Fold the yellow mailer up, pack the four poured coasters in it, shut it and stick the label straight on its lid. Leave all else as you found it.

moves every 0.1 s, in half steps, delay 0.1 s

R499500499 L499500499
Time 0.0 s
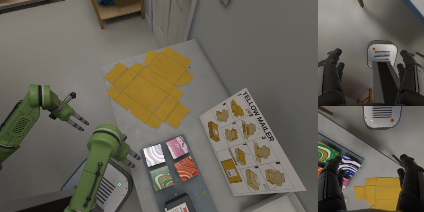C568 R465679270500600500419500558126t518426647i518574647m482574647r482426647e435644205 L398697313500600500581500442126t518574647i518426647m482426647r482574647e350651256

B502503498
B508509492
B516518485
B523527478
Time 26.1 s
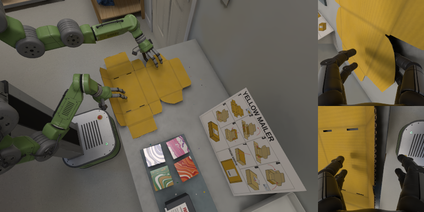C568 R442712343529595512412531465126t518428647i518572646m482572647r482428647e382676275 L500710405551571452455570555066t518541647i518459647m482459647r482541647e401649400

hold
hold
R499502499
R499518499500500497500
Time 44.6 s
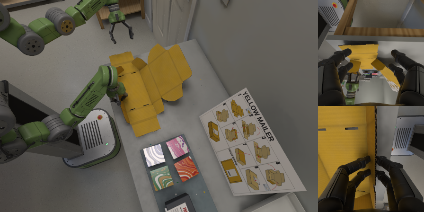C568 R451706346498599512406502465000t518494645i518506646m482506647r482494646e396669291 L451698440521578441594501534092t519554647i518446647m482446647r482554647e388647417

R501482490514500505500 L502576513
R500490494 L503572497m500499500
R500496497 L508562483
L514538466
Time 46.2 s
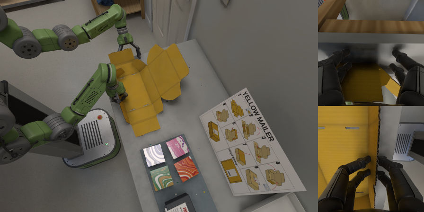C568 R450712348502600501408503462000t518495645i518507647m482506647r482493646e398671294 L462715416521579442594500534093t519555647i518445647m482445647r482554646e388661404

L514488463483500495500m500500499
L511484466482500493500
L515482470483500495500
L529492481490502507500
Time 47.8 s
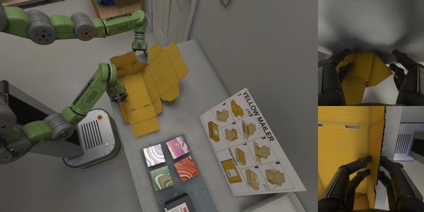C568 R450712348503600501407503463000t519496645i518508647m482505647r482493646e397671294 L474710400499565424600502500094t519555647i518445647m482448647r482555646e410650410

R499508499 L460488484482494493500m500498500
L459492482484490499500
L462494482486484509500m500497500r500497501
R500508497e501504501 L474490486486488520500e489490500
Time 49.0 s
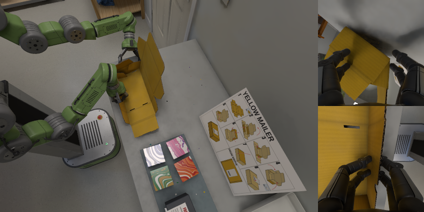C568 R451712347503600501407503462000t519496644i518508647m482506647r482493646e398672294 L464703395508551414592529527093t519555647i518445647m482441644r482554647e397652406

L503510480521490484500m500506503
L500516480524494481500m500507504r500497500
L497522480524494481500m500510505
L495522479518494484500m500514505r500497501
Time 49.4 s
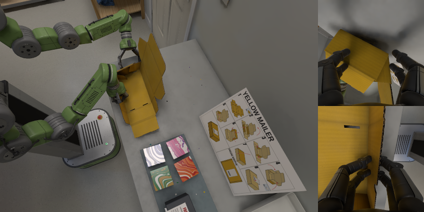C568 R451712347503600500407503462000t519496644i518508647m482506647r482493646e398672294 L465703395516559421594516531094t519555647i518445647m482434643r482554646e391656402

Lm500518506
L498522479m500522506
Lm500524506
L498520479508494494500m500526505
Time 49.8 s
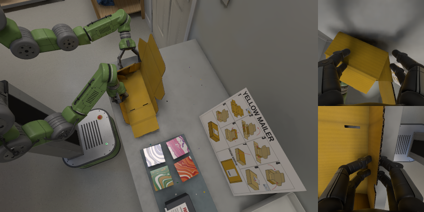C568 R451712347503600500407502462000t519496644i518508647m482506647r482493646e398672294 L465703395517560422594514531094t519555647i518445647m482435644r482556647e391657402

L500514486507494496500m500527505r500495500
L503504494506496494500m500527504
L506494503503498494500m500522503
L507488513
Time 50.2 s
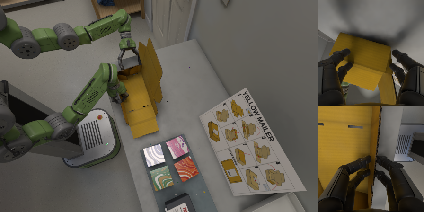C568 R451712347502600501407502462000t519496644i518508647m482505646r482493646e398672294 L465703396515560421594515530094t519555647i518445647m482454649r482555646e392656403

R496508504 L506500525503496497500m500509501
R499508504 L508514532504498499500m500501500r500498501
R501508504 L516522532507502501500m500496499r500501500
R503508503 L524526524513504504500m500493499r500503500
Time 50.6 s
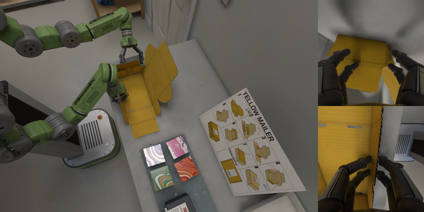C568 R451712348502600501407502462000t519496644i518508647m482505646r482493646e399672295 L467705402515561422594515530094t519555647i518445647m482460649r482552647e396654407

R504508501 L531526516517504505500m500491499
R503508500 L533524512520506505500m500491499r500502500
R504508499 L534524511520506505500m500491498
R506506500 L533524509517506505500m500493498
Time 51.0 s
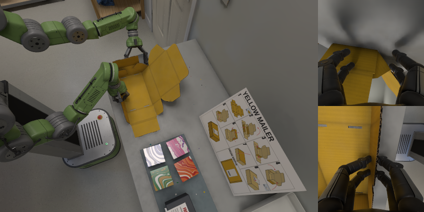C568 R452712348502600501408502462000t519496644i518508647m482505646r482493646e399671295 L474711405509570429595516527094t519555647i518445647m482449647r482554647e405651409

L521514507511502503500m500495499
L509504503507500501500m500497499
hold
Lm500499500
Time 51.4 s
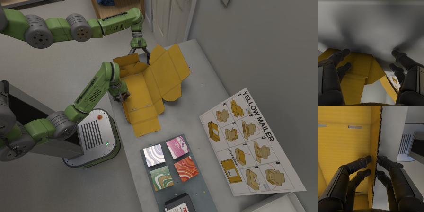C568 R453712349502600501408502462000t519496644i518508647m482505646r482493646e400671296 L477713407506574433595516526093t518554647i518445647m482444646r482554647e408649410

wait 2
Lt500501500
L499502499
hold
Lm500500501
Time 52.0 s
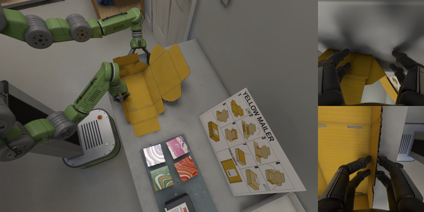C568 R453712349502600501408502462000t519496644i518508647m482505646r482493646e400671296 L476713407507574433595515527093t518555647i518445647m482444647r482554647e408650410

Lm500501501
hold
R497504497500500503500 L497502494499502499500t501501499
R496500496499500507500 L496500493499506496500
R496498496496498513500 L496500490499508496500t501501500m500501500
R494498497496498516500 L494498489499510496500
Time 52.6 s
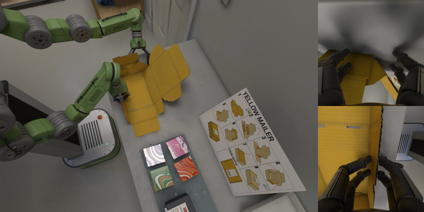C568 R453712348497600499407497462000t519496644i518508647m482505647r482493646e401670297 L476713406506574433596513523094t519556646i518445647m482444647r482554647e408650409

R491498497495498517500 L494498489497510494500
R491500497493498518500 L494498489497510494500m500501500
R494500497495498514500e514470511 L500496489499514496500t499499500e504500501
R496502499 L508498486500520497500e535478507
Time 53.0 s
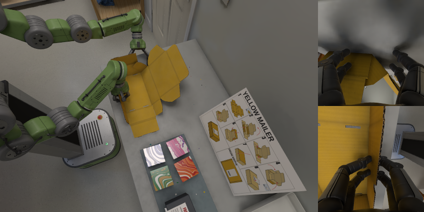C568 R451711348486599496409485462000t519496644i518508647m482505647r482493646e404665299 L475713404503572431599510514095t519556646i518445647m482444647r482554647e409651409

R497506497500500503500 L514498483500526500500m500502500e552456509
R497508497 L514498480500528500500
R497508497e500492500 L504494482494520494500m500503500
L483484483486506489500r500501500e480524497
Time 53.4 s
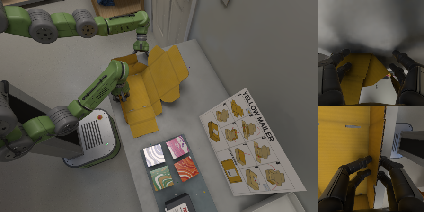C568 R451712348485599496408485463000t519497644i518508647m482505647r482493646e404663299 L478713401491571430600508496094t518555646i518445647m482445647r482554647e418642411

L463482484479496488500
L452484484479494488500
L453486482479490493500m500499500r500500499
L453490480482484502500
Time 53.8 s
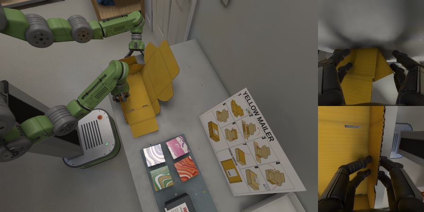C568 R451712348485599496409485463000t519496644i518508647m482506647r482494646e404663299 L470709398500560420600499500094t518555646i518445647m482447647r482558646e406653409

L462494482486486506500
L479496490m500499500r500496501
Lr500495501
Lm500499500r500494501
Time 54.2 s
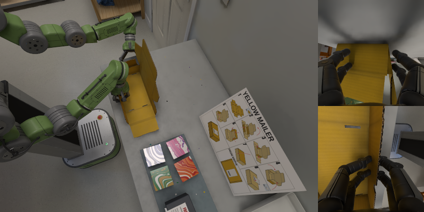C568 R451712348485599496409484462000t519496644i518508647m482506647r482494646e404662299 L465708396504556417600502506094t518555646i518445647m482446646r482559646e400656407

Lr500493501
Rm500459468r500540471 Lm500499500r500493501
Lr500493501
Lr500493501
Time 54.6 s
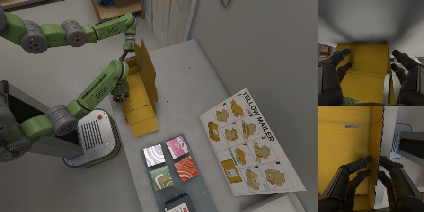C568 R451712348485599496409484462000t519496644i518508647m482506647r482494646e404662299 L465708396504555417600502506094t518555646i518445647m482445646r482557646e400656407

Lr500493501
Lr500493501
hold
hold
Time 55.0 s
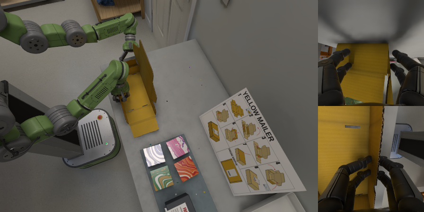C568 R451712348485599496409484462000t519496644i518508647m482506647r482494646e404662299 L465708396504555417600502506094t518555646i518445647m482445646r482555647e400656407

hold
L497494497497498511500
R499508499499500501500 L496488496493496524500
R501508499 L494486497492496528500
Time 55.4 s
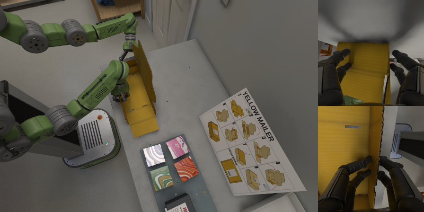C568 R451712348485599495409484462000t519496644i518508647m482506647r482494646e405662299 L465707395500553415599511507094t518555646i518445647m482444646r482555647e402653408

R501506499499500504500e506490503 L494488497491496527500e516482510
L496488496490494524500
R500506497500500503500 L496490493493490521500m500501501
R500506497500500503500i500458468m500458467r500539472 L496492490497482517500r500495500
